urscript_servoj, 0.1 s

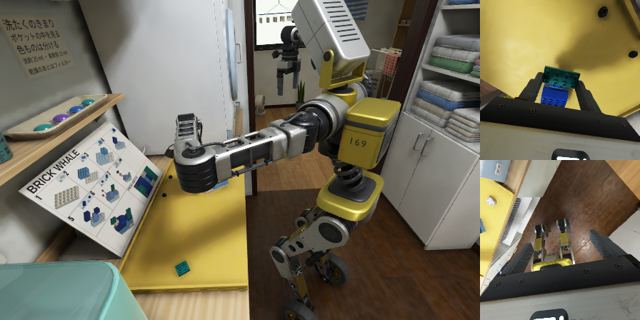R joints 131 43 -94 117 -52 98 -105, 311 -142 290, 0 0 -100, 0 -100 0, 110. L joints 94 77 -96 114 -90 88 -71, 378 353 82, 0 0 -100, 95 -30 0, 63. Torso joints 391. Base. Camera -214 734 571, 59 -61 -53, -74 -67 -6
servoj([2.2941, 0.7560, -1.6397, 2.0403, -0.9061, 1.7110, -1.8276]) # right
rq_move(0) # right
servoj([1.6429, 1.3451, -1.6672, 1.9855, -1.5668, 1.5438, -1.2391]) # left
rq_move(109) # left
set_torso([0.391])
set_base([0.000, 0.000, 0.0000])

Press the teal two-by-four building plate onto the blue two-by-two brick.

servoj([1.6325, 1.3465, -1.6716, 1.9852, -1.5740, 1.5309, -1.2424]) # left
rq_move(132) # left
set_base([0.000, 0.000, 0.0003])
